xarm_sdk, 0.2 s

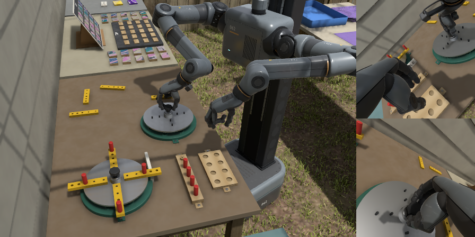R 529 -13 91, 1 -2 -100, 64 -77 3, 30, tips 17 23 123, 26 70 125, 6 70 125, -14 43 56. L 501 279 165, 0 0 -100, -82 57 0, 33, tips 17 -22 124, 26 -72 125, 6 -71 125, -13 -40 66. Base. Camera 1183 962 871, -48 -66 -58, -81 59 0
right.set_servo_cartesian([529.3, -12.8, 90.8, 178.5, 0.1, 39.6])
right.set_gripper_position(269)
right.move_thumb(17.2, 23.3, 123.3)
right.move_index(25.6, 70.3, 124.9)
right.move_middle(5.6, 70.2, 125.2)
right.move_ring(-13.6, 43.1, 56.2)
left.set_servo_cartesian([501.2, 279.0, 165.0, 179.9, 0.2, -125.0])
left.set_gripper_position(295)
left.move_thumb(17.3, -21.7, 123.9)
left.move_index(25.8, -71.9, 125.3)
left.move_middle(5.6, -71.1, 124.6)
left.move_ring(-13.1, -40.4, 66.5)
base.move(0.0, 0.0, 0.0)

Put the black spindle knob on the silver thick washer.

right.set_servo_cartesian([529.7, -11.2, 89.0, 178.6, 0.2, 39.7])
right.set_gripper_position(294)
right.move_thumb(17.3, 21.9, 123.3)
right.move_index(25.6, 72.3, 124.9)
right.move_middle(5.6, 71.2, 125.2)
right.move_ring(-13.5, 43.2, 56.1)
left.set_servo_cartesian([501.8, 279.5, 164.5, 179.9, 0.2, -125.0])
left.set_gripper_position(294)
left.move_thumb(17.3, -21.8, 123.9)
left.move_index(25.4, -72.0, 125.2)
left.move_middle(5.6, -71.2, 125.0)
left.move_ring(-13.2, -40.4, 66.2)
